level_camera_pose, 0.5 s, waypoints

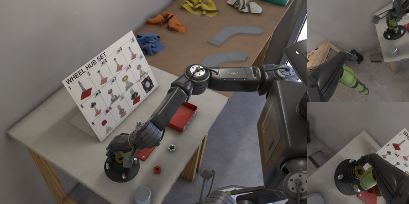R -112 899 570, 1 100 1, -90 0 43, 49, tips 14 14 125, 25 79 125, 6 77 125, -10 42 56, -22 41 51. L 29 765 273, 0 100 0, 99 0 -15, 96, tips 15 12 123, 21 -106 124, 4 -106 125, -13 -107 122, -28 -104 102. Base. Camera 989, 0 72 69, 100 0 0
R472725393501600501410500543049t500500500i500500500m500500500r500500500l500500500 L507691318500600500599500485096t500500500i500500500m500500500r500500500l500500500 B500500500

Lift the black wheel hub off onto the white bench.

R472733392501600500410501543034t507550480i497473493m500475491l501499500
